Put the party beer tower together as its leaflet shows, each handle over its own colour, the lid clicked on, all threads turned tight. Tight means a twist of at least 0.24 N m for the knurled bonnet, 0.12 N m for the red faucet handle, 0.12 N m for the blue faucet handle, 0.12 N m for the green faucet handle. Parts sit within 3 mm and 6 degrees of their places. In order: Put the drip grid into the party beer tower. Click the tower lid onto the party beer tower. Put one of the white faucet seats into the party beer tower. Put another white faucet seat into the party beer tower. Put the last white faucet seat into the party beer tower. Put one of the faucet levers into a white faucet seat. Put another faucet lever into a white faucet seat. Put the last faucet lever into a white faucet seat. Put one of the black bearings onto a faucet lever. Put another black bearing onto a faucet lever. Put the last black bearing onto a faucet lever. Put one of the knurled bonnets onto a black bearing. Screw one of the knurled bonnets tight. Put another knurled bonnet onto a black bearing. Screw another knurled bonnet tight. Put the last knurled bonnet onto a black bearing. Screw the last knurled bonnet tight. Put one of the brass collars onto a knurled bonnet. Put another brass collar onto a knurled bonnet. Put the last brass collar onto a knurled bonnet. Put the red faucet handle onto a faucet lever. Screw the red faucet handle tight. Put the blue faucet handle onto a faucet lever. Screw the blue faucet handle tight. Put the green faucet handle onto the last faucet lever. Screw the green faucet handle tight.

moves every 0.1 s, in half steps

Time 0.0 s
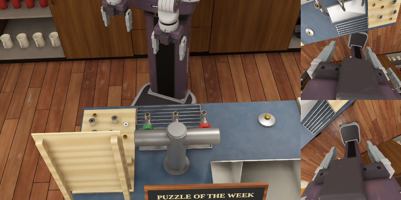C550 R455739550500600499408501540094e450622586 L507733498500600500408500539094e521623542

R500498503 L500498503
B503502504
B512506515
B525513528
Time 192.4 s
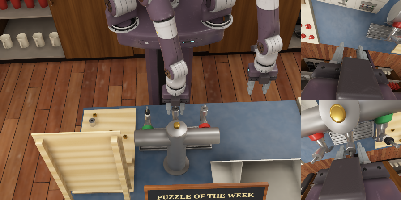C550 R512774460500600500400500494039e493657491 L588757468500600500400500501044e574640501

R498498501500384500500
R497498502500384500500
R497498502500384500500
R498498501502384499500
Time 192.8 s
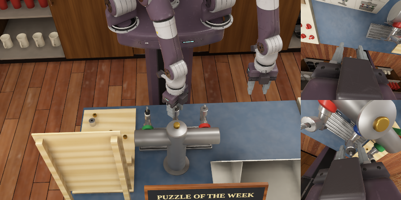C550 R511774460500600500441500419039e493657491 L588757468500600500400500501044e574640501

R498498501503384500500
R498500501500384500500
R500500503499382498500
R498498504500384500500
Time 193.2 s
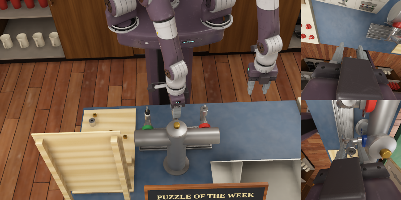C550 R512774460500600500526500403039e493657491 L588757468500600500400500501044e574640501

R497498502500384500500
R498498501502384499500
R498498501502384499500
R498498501500384500500
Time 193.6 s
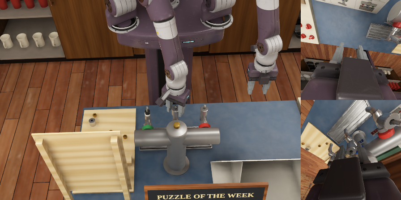C550 R512774460500600500591500458039e493657491 L588757468500600500400500501044e574640501

R498498501499384498500
R497498502502390499500
R497498502500430500500
R498498501499474498461
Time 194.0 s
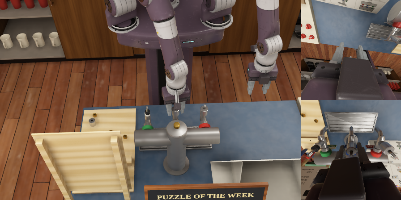C550 R512774460500600500598500521037e494657491 L588757468500600500400500501044e574640501

hold
hold
hold
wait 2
R497500502500550500500
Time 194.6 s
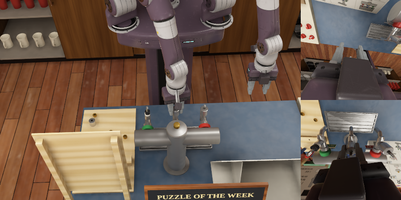C550 R512774460500600500599500517028e493657491 L588757468500600500400500501044e574640501

R497500502500598500500
R497500502500616500500
R497500502498618501500
R497500502498616501500
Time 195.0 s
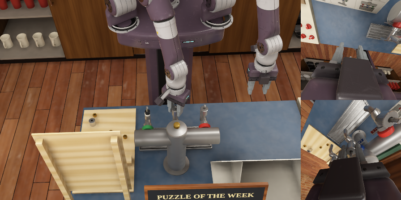C550 R512774460500600500576500435028e493657491 L588757468500600500400500501044e574640501

R497500502498616501500
R497500502498616501500
R497500502498616501500
R497500502498618501500
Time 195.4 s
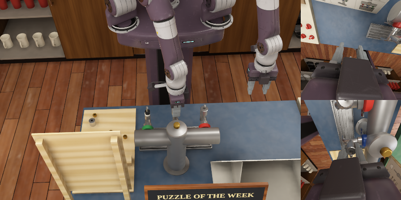C550 R512774460501600500498500400028e493657491 L588757468500600500400500501044e574640501

R497500502500616503500
R497500502500616503500
R497500502498616501500
R497500502498616501500
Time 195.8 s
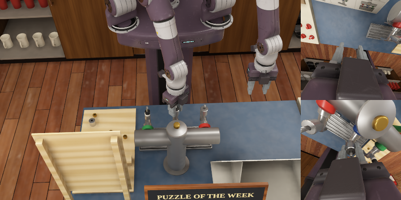C550 R512774460500600500422500438028e493657491 L588757468500600500400500501044e574640501

R497500502498616501500
R497500502498618501500
R497500502500618503500
R497500502500616503500
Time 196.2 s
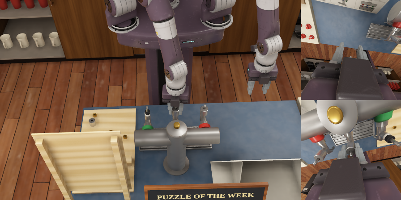C550 R512774460501600500402501522028e493657491 L588757468500600500400500501044e574640501

R497500502500616503500
R497500502500616503500
R497500502500616503500
R497500502500616503500
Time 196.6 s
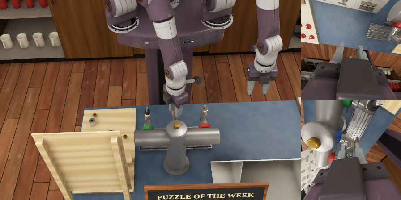C550 R512774460501600500455501589028e493657491 L588757468500600500400500501044e574640501

R497500502500616503500
R497500502500616503500
R497500502500616503500
R497500502498618501500
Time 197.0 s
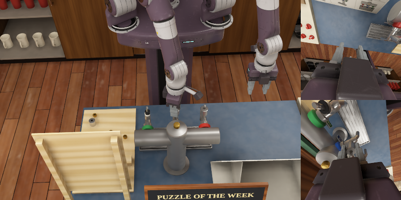C550 R512774460500600500540500592028e493657491 L588757468500600500400500501044e574640501

R497500502498610501500
R497500502498568501500
R497500502498526501511
hold
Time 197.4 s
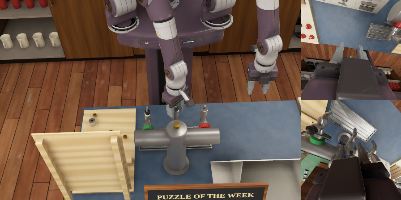C550 R512774460500600500575500566039e493657491 L588757468500600500400500501044e574640501

hold
hold
R498496501500490500500
R498498501500450500500
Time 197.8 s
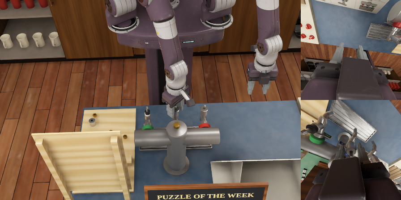C550 R512774460500600500569500572039e493657491 L588757468500600500400500501044e574640501

R498498501502408499500
R498498501502388499500
R498498501500384500500
R498498501500384500500
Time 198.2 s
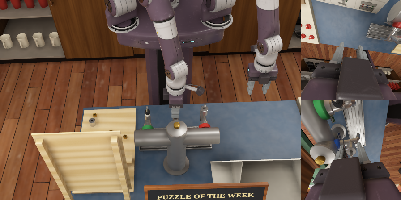C550 R512774460500600500493500600039e493657491 L588757468500600500400500501044e574640501

R498498501502384499500
R497498502502382499500
R497500502502382499500
R498500501502384499500
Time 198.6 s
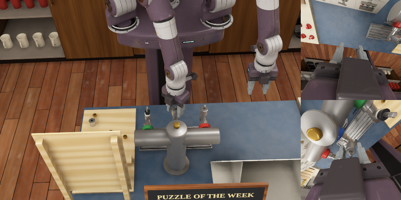C550 R512774460500600500418500557039e493657491 L588757468500600500400500501044e574640501

R498498501502384499500
R498498501500384500500
R498498501500384500500
R498498504502384499500
